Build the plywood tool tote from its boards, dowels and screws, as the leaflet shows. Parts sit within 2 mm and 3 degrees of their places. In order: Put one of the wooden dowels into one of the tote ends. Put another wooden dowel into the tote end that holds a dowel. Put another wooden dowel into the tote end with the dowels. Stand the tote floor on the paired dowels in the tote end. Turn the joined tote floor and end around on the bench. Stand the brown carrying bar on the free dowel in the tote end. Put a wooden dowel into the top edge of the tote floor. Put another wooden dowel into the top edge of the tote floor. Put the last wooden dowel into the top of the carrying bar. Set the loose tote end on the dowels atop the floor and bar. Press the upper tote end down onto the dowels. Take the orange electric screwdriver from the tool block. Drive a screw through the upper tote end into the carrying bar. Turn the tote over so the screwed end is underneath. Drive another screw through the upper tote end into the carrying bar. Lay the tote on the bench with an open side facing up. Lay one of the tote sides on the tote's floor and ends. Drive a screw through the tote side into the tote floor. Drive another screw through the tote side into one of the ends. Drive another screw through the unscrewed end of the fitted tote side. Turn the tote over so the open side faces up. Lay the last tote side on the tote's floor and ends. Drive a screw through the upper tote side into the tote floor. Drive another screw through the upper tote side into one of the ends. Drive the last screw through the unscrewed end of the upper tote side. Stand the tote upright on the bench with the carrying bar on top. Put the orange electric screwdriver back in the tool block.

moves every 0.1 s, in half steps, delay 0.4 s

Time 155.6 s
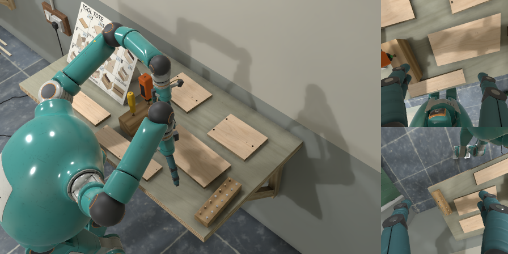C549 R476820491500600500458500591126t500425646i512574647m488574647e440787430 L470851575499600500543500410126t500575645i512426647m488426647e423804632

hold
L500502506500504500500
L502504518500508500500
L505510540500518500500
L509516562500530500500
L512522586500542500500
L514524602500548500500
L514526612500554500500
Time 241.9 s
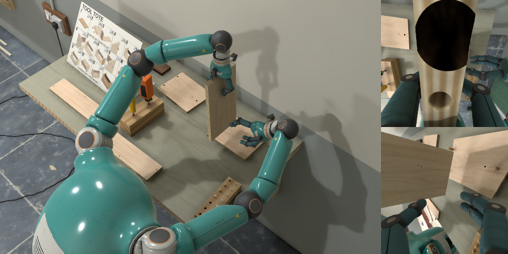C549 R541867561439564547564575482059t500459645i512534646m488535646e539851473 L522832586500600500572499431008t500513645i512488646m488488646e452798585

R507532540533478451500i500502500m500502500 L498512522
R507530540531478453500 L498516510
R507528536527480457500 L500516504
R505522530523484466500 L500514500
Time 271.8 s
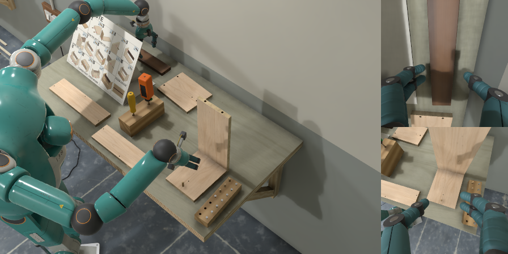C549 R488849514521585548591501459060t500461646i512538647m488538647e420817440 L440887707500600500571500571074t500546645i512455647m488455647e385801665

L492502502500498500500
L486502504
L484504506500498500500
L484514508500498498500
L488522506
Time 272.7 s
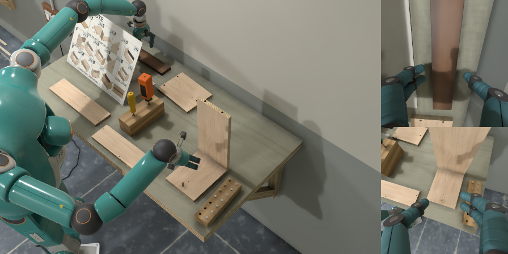C549 R488849514521585548591501459060t500461646i512538647m488538647e420817440 L436890709501600500569500572074t500546645i512455647m488455647e382801666

L500520500
L500512500
hold
hold
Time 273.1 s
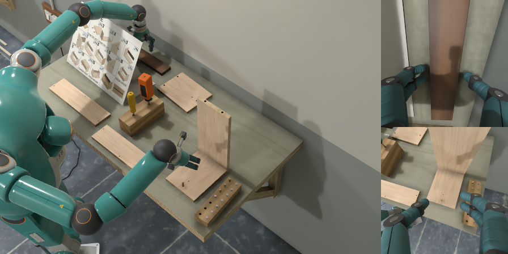C549 R488849514521585548591501459060t500461646i512538647m488538647e420817440 L436896709500600500569500573074t500546645i512455647m488455647e384805666

hold
Lt500495500i500505500m500505500
hold
Lt500495500i500505500
Lt500495500i500505500m500505500
Lt500495500i500505500m500505500
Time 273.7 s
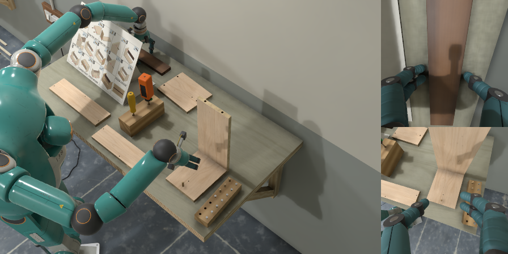C549 R488849514521585548591501459060t500461646i512538647m488538647e420817440 L436898709500600500569500573074t500546645i512455647m488455647e385806666

Lt500495500i500505500m500505500
Lt500500501i500505500m500505500
Lt500501500i500501500m500501500
Lt500485497i500510498m500511498
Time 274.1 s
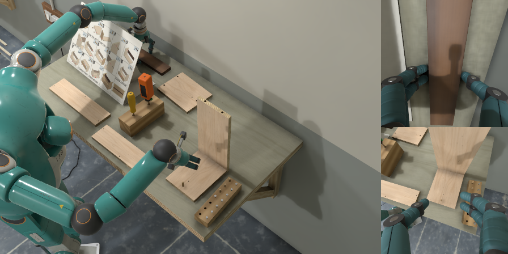C549 R488849514521585548591501459060t500461646i512538647m488538647e420817440 L436898709500600500569500573061t500540645i512461647m488461647e385806666

Lt500469491i500521495m500521495
Lt500460484i500530491m500530491
Lt500462485
L500496500t500461485i500531491m500532491
L500490500i500532491m500532490
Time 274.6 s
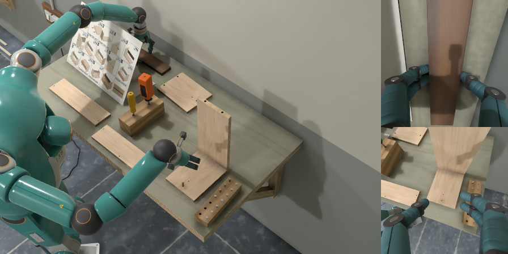C549 R488849514521585548591501459060t500461646i512538647m488538647e420817440 L436898709500600500569500573054t500536645i512465646m488465647e385806666

L500480500
L500466500
L500448500
L502436496
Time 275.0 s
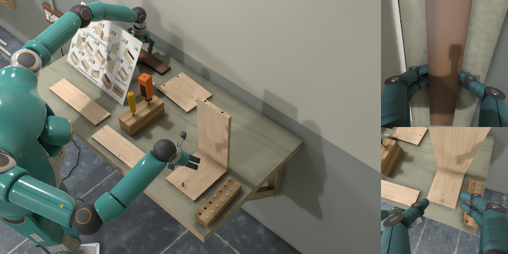C549 R488849514521585548591501459060t500461646i512538647m488538647e420817440 L436897709500600500569500573053t500535645i512465646m488465647e384806666

L504424494
L506414490
L508406486498500500500
L510400484
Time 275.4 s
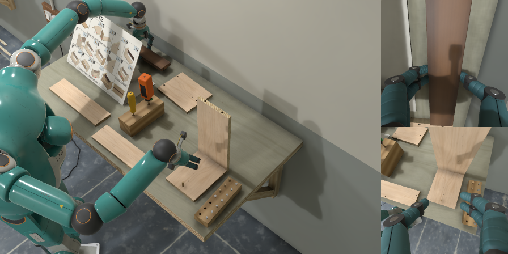C549 R488849514521585548591501459060t500461646i512538647m488538647e420817440 L436887709501600500569499573053t500535645i512465646m488465647e381799667

L512398482e490456494
L512398482e494458492
L506400478e490460494
L497402472498498500500
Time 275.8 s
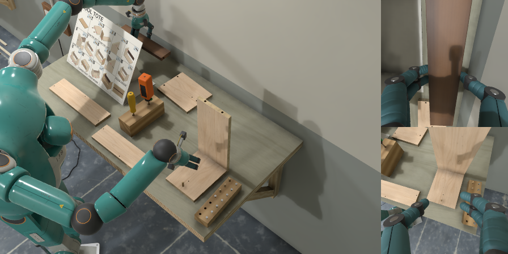C549 R488849514521585548591501459060t500461646i512538647m488538647e420817440 L438868706501600500569500573053t500535645i512465646m488465647e377790667

L487408466
L479408462500500500500
L475416463502502500500
L473426469
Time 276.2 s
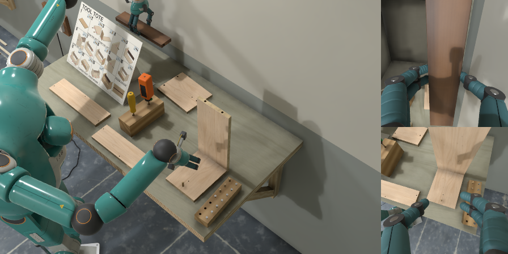C549 R488849514521585548591501459060t500461646i512538647m488538647e420817440 L440846701501600499568500573053t500535645i512465646m488465647e374781666

L478444478
L486462486500502502500
L494480494
L498492496
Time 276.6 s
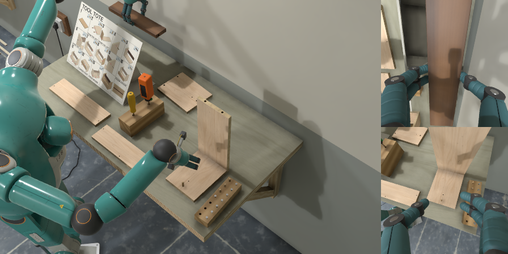C549 R488849514521585548591501459060t500461646i512538647m488538647e420817440 L435828694501600500569499573053t500535645i512465646m488465647e364777667

hold
L500498500
hold
hold
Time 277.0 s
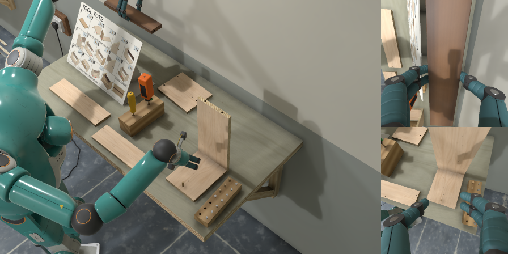C549 R488849514521585548591501459060t500461646i512538647m488538647e420817440 L433823692500600500569500572053t500535645i512465646m488465647e362776668

B500498500
B503495502
B508491506
B513486509
R504504498 B517481511
B520477514
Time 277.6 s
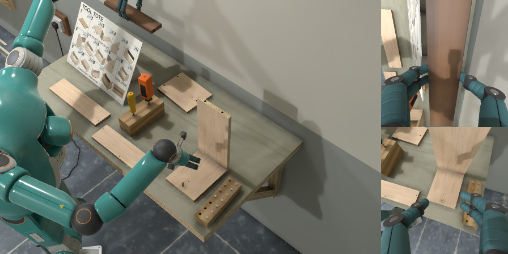C549 R488849514521585548591501459060t500461646i512538647m488538647e421817440 L433823692500600500569500572053t500535645i512465646m488465647e363776667

B523473517
B526470518
B529467520
B530465521
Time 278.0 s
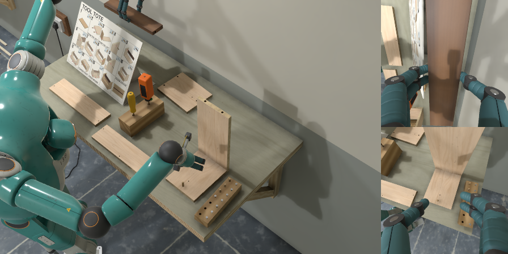C549 R495849512519585549592501462060t500461646i512538647m488538647e431817435 L434823688500600500567500574053t500535645i512465646m488465647e366776660

B532464522
B532464523
B532464523
B532464523
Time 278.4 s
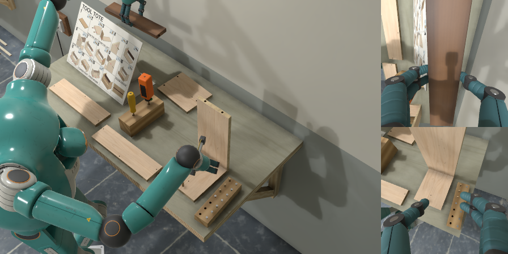C549 R508849508517585550595501467060t500461646i512538647m488538647e449817427 L437823680500600500563500578053t500535645i512465646m488465647e371776648

B531465521
B529466520
B527469519
B524473517
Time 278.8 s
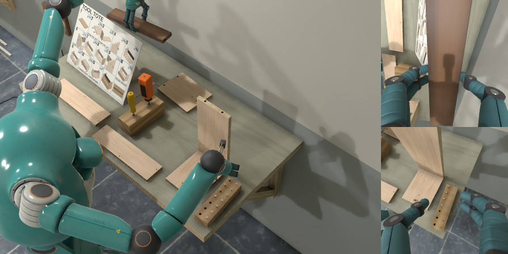C549 R524849504513585551597501474060t500461646i512538647m488538647e471817420 L442823671500600500557500582053t500535645i512465646m488465647e377776634

B521477515
B517480512
B513484510
B509489507
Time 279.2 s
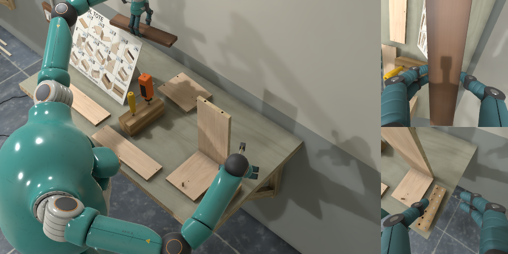C549 R539849501510585552598501480060t500461646i512538647m488538647e490817414 L446823663500600500552500585053t500535645i512465646m488465647e384776623

B505494504
B502497501
B502497501
B503493503
